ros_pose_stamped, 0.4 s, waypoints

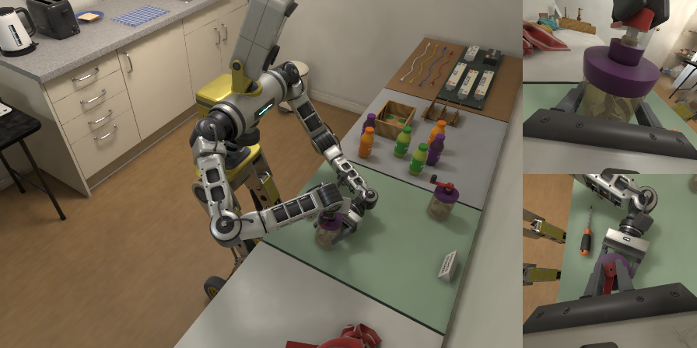R 425 -77 164, -12 56 -82, 96 26 4, 22. L 422 -92 54, -32 -93 -17, -94 33 -1, 79. Base. Camera 701 -888 1079, -41 61 -68, 83 56 0
right_pose: {position: {x: 0.4252, y: -0.0774, z: 0.1643}, orientation: {x: -0.574, y: -0.762, z: -0.196, w: 0.227}}
right_gripper: {position: 0.0215}
left_pose: {position: {x: 0.4219, y: -0.0921, z: 0.0544}, orientation: {x: 0.442, y: -0.625, z: 0.374, w: 0.523}}
left_gripper: {position: 0.0792}
base: {forward: 0.0000, left: 0.0000, turn_left: 0.000}

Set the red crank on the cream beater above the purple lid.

right_pose: {position: {x: 0.4259, y: -0.0771, z: 0.1636}, orientation: {x: -0.585, y: -0.768, z: -0.159, w: 0.205}}
right_gripper: {position: 0.0000}
left_pose: {position: {x: 0.4219, y: -0.0926, z: 0.0535}, orientation: {x: 0.444, y: -0.625, z: 0.373, w: 0.523}}
left_gripper: {position: 0.0686}
base: {forward: -0.0003, left: -0.0001, turn_left: 0.000}
